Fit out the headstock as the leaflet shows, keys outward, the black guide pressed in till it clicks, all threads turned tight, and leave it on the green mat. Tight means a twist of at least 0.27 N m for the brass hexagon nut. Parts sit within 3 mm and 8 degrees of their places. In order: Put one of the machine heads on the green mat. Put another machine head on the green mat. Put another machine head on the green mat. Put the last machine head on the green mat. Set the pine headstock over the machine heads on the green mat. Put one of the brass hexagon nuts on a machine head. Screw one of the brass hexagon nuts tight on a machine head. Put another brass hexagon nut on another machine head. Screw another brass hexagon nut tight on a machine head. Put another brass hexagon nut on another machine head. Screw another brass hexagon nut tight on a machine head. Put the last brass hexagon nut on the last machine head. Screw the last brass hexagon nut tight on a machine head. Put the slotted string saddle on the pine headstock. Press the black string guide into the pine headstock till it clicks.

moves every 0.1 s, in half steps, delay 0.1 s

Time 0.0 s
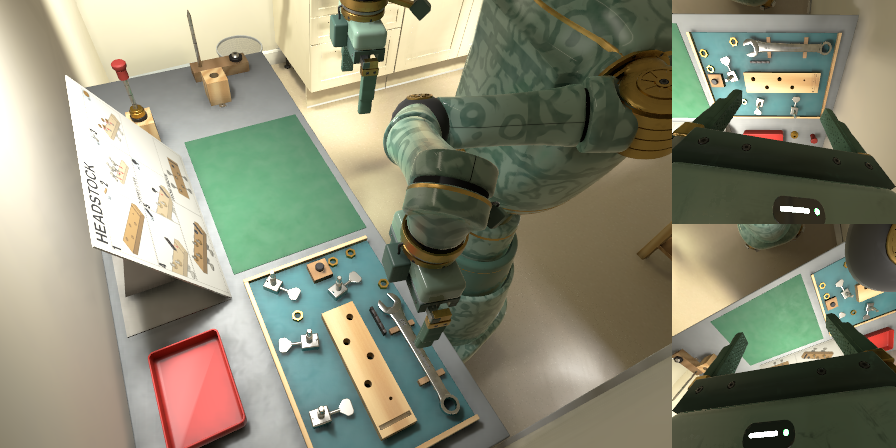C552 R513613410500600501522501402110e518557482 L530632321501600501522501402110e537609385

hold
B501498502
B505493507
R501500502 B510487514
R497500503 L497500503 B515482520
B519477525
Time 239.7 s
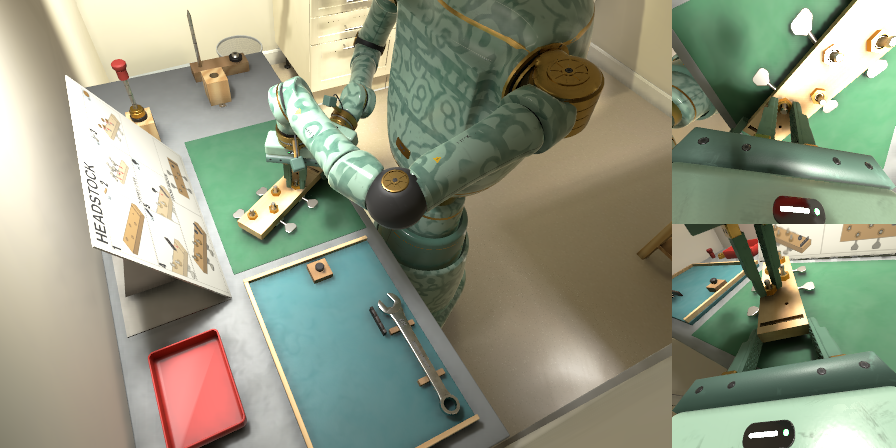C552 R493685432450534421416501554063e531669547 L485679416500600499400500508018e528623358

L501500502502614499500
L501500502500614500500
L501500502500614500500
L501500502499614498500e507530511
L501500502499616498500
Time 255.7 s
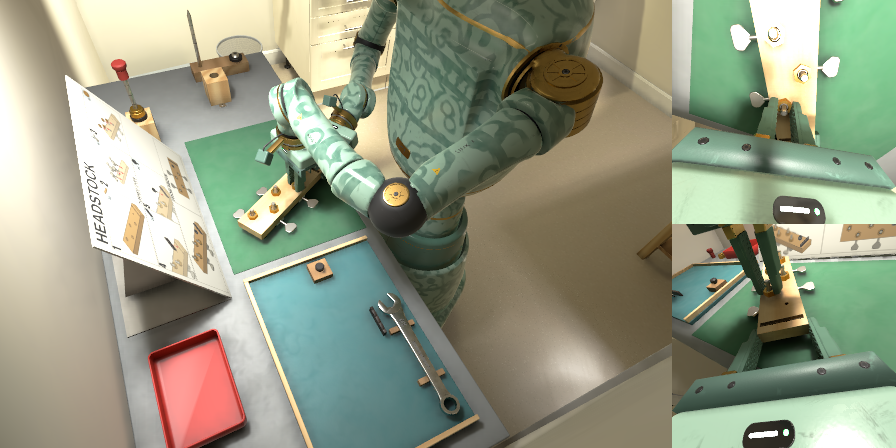C552 R493685432450534420415501553063e531668548 L485680416499600500447500585018e530629359

L503498503499616498500
L503498503500616500500e507530511
L503498503502616499500
L503498503501618498500
R500500500 L500500500500496500500
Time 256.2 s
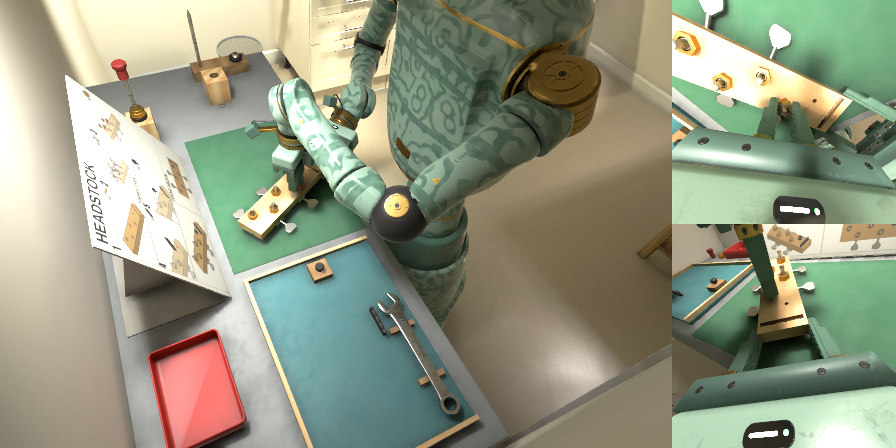C552 R493685432450534421416500554063e531669548 L485680416500600500536500593018e532635361

hold
hold
R502500499
hold
L502498499500498500510
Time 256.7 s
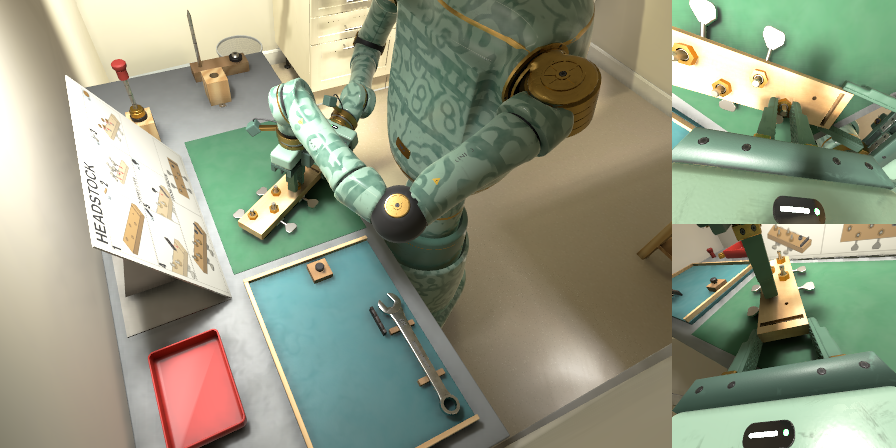C552 R493685432450534421415500553063e531669548 L485680416500600500545500590018e531634361

hold
L500500500
L500500500500466500500e500500500
L500500500500422500500
L500498500501394502500
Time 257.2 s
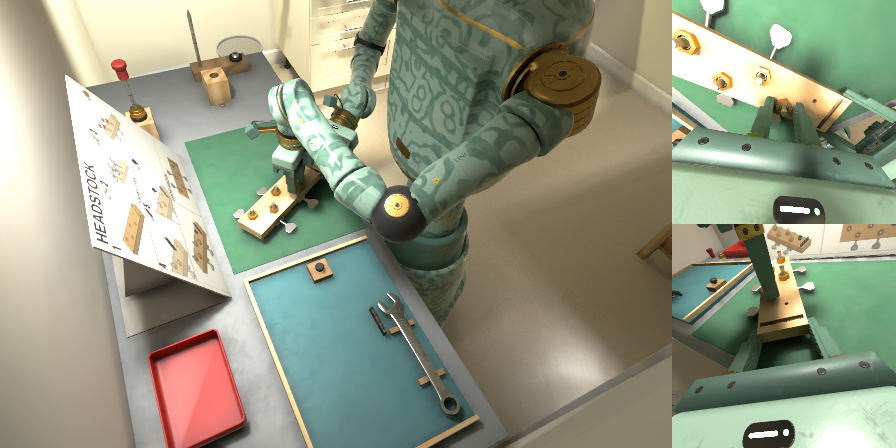C552 R493685432450534421416500554063e531669547 L485680416500600500528500596028e531634361

L500498500501388502500
L502498499500386500500
L502500499500386500500e493478496
L500500500500386500500
L500498500500386500500
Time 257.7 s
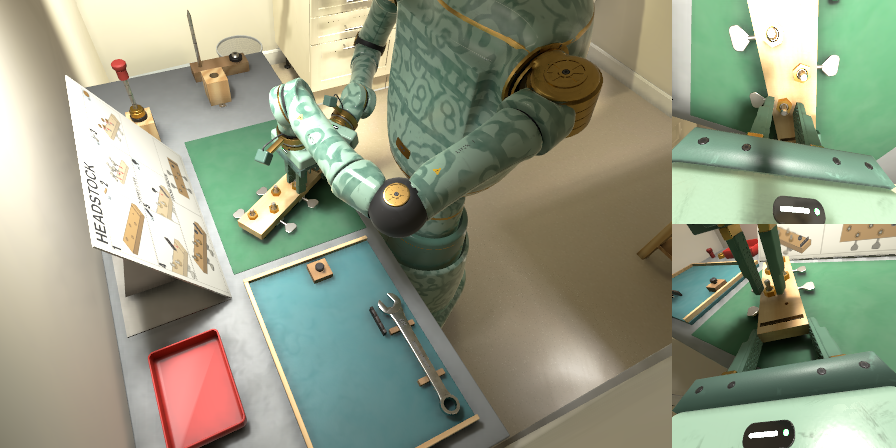C552 R493685432450534421416500554063e531669547 L486680416499600500432500573028e530628359

L500498500500386500500
L502498499501384502500
L502498499501386502500e497480497
L500498500500386500500
L500500500502386499500
